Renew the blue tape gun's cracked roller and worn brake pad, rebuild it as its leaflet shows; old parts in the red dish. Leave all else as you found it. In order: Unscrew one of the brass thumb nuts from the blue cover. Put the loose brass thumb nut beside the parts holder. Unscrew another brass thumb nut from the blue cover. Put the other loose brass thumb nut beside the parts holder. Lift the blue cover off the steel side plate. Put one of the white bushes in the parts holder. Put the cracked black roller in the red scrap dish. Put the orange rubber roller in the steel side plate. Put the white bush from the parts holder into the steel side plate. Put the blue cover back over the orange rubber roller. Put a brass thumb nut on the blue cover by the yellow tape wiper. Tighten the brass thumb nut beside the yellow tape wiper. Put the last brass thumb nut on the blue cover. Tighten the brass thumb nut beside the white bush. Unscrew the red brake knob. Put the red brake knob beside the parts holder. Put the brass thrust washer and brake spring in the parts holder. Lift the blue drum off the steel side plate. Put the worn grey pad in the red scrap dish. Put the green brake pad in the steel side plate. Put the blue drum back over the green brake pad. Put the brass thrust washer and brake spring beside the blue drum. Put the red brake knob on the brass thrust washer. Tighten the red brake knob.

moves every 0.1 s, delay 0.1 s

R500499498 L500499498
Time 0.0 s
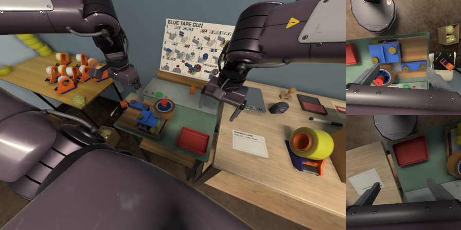C552 R540593320500600500416500555110e568500249 L455592343500600500416500555110e400513294 E532552

R500496498 L500496498
R500490499e499492502 L500489499e501490502
R501482499e499483502 L500481499e501481502
R501477498e499479501 L500477498e501478502
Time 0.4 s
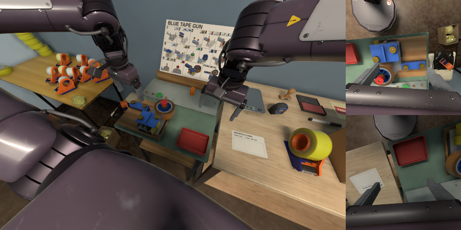C553 R540592320500600500416500555110e568501248 L455591343500600500416500555110e400514293 E532552

R500478498e499480501 L500478498e502479502
R500481498e499482503 L501481498e501480503
R500489498e500488503 L501489498e501486503
hold
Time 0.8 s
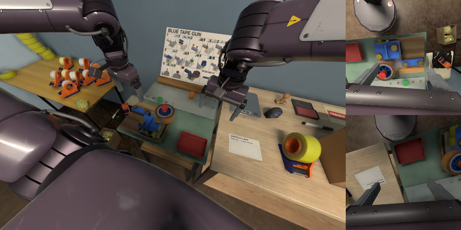C552 R540592320500600500416500555110e568501249 L455591343500600500416500555110e400513294 E532552

L500499499
hold
hold
hold
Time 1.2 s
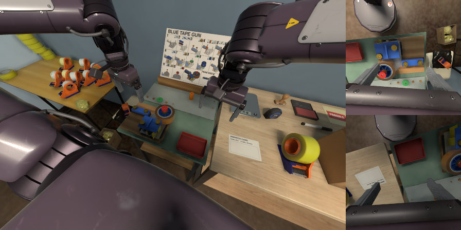C552 R540593320500600500416500555110e568500249 L455592343500600500416500555110e400513293 E532552

R506500496500508500460
R513502494500518500460
R522505490501532500460
R531507485501545500500
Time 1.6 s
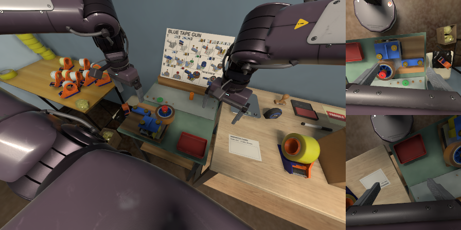C552 R544594318500600500429500570110e571501248 L455592343500600500416500555110e400513293 E532552

R536508483500551500500
R537509483500553500460
R535509484500554500460
R535508483500554500460
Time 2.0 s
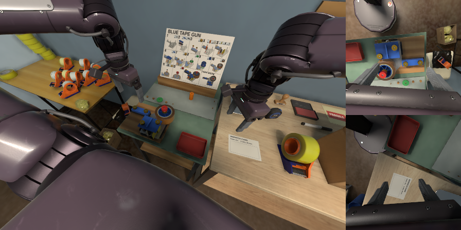C552 R559598312500600501500499600070e585506244 L455591343500600500416500555110e399513294 E532552

R536508483500553500460
R536508483500553500460
R536509483500553500472e522513484
R536509483500554500500e519512484
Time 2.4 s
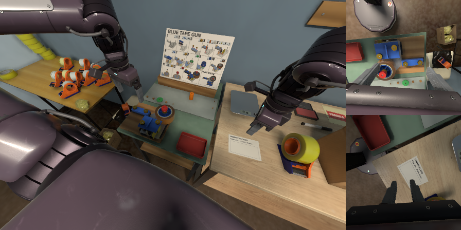C552 R575602305500600500573500568023e599513236 L455591343500600500416500555110e399513294 E532552

R536508484500554500500
R536508484500553500500e517513483
R535508484500552500500e511506483
R532508485500549500500e509506485
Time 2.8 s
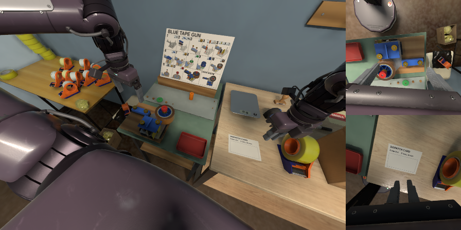C552 R590606298500600500600500492016e607519228 L455592344500600500416500555110e399513294 E532552

R524506488500537500500e508508490
R516504491500524500500
R508501496500511499500
hold
